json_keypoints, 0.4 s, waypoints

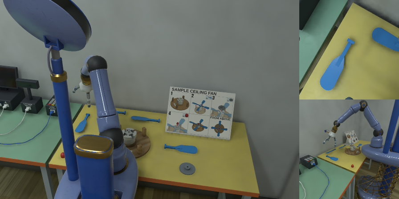R 573 311 210, 39 23 -89, 5 -97 -23, 142, tips 0 -82 147, 71 41 147, -71 41 147. Base. Camera -931 -302 1210, 83 11 -54, 16 -99 4
{"arm": {"points": [526.2, 282.8, 316.5, 568.9, 389.4, 228.3, 577.8, 231.9, 191.1], "thumb": [0.0, -81.9, 146.7], "index": [70.8, 40.9, 146.7], "middle": [-70.7, 40.8, 146.7]}, "base": [0.0, 0.0, 0.000]}

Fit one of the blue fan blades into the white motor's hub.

{"arm": {"points": [525.2, 288.6, 313.9, 567.4, 395.7, 226.1, 576.9, 238.4, 188.3], "thumb": [0.0, -81.8, 146.7], "index": [70.7, 40.7, 146.8], "middle": [-70.7, 40.7, 146.8]}, "base": [0.1, -0.1, 0.000]}
